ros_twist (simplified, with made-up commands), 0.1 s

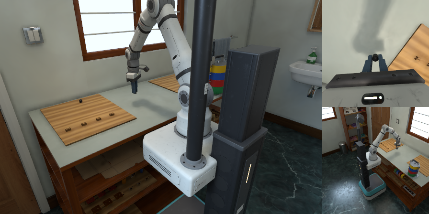R 576 -40 95, 1 0 -100, -54 84 0, 18. Base. Camera -424 579 541, 69 -57 -43, -64 -77 -1

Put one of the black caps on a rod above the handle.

twist: {linear: {x: -0.059, y: -0.251, z: 0.107}, angular: {x: 0.02, y: -0.01, z: 0.22}}
gripper: {position: 0.010}
cmd_vel: {linear: {x: 0.000, y: 0.000}, angular: {z: 0.00}}
